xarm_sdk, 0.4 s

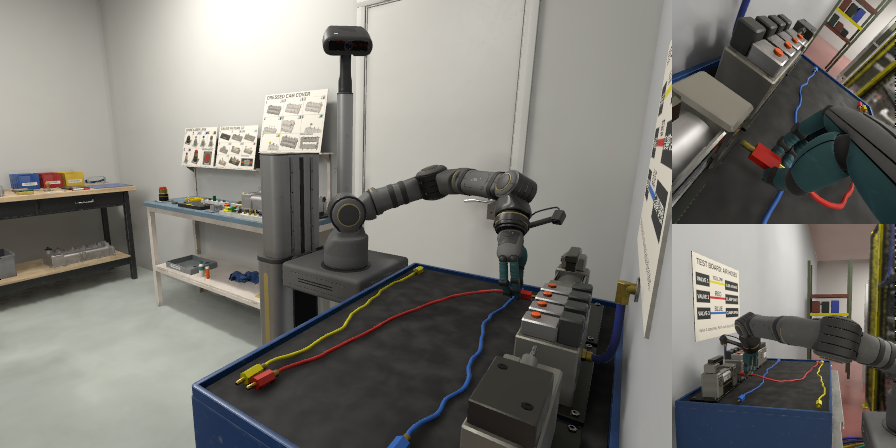R 559 -151 55, 20 -4 -98, -6 -100 3, 10, tips 12 27 104, 18 50 105, 3 49 105. Base. Camera 697 -897 324, -59 78 -20, 80 60 0
arm.set_servo_cartesian([559.1, -151.2, 55.2, 178.1, -11.6, -3.3])
arm.set_gripper_position(103)
arm.move_thumb(12.3, 27.1, 104.5)
arm.move_index(17.8, 50.4, 105.5)
arm.move_middle(3.4, 48.6, 105.1)
base.move(0.0, 0.0, 0.0)

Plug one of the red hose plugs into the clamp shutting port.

arm.set_servo_cartesian([568.0, -151.2, 56.9, 177.9, -10.9, -2.0])
arm.set_gripper_position(0)
arm.move_thumb(14.5, 36.8, 101.6)
arm.move_index(16.8, 44.0, 103.4)
arm.move_middle(3.6, 45.5, 103.8)
base.move(0.1, 0.0, 0.0)
